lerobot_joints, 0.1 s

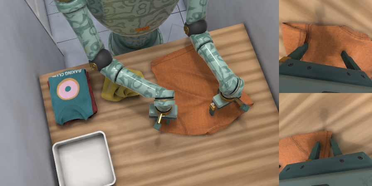R joints 41 -4 -46 69 43 -107 98, 521 -14 15, 27 -5 -96, -34 -94 -4, 35. L joints 29 -6 10 83 27 -114 41, 528 261 16, 20 4 -98, 23 -97 0, 110. Torso joints 368. Base. Camera 697 -149 1302, -24 6 -97, 26 96 -1
{"right_j1.pos": 41.2, "right_j2.pos": -4.3, "right_j3.pos": -45.9, "right_j4.pos": 68.5, "right_j5.pos": 43.2, "right_j6.pos": -106.6, "right_j7.pos": 98.1, "right_grip.pos": 32, "left_j1.pos": 28.8, "left_j2.pos": -6.5, "left_j3.pos": 9.9, "left_j4.pos": 83.1, "left_j5.pos": 26.8, "left_j6.pos": -113.8, "left_j7.pos": 41.4, "left_grip.pos": 100, "t1.pos": 367.5, "forward.pos": 0.0, "left.pos": 0.0, "turn_left.pos": 0.0}

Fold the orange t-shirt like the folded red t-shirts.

{"right_j1.pos": 41.7, "right_j2.pos": -4.8, "right_j3.pos": -46.1, "right_j4.pos": 66.8, "right_j5.pos": 43.0, "right_j6.pos": -105.4, "right_j7.pos": 97.7, "right_grip.pos": 27, "left_j1.pos": 28.7, "left_j2.pos": -6.2, "left_j3.pos": 10.0, "left_j4.pos": 82.5, "left_j5.pos": 27.0, "left_j6.pos": -113.2, "left_j7.pos": 41.2, "left_grip.pos": 100, "t1.pos": 367.2, "forward.pos": 0.0, "left.pos": 0.1, "turn_left.pos": 0.0}
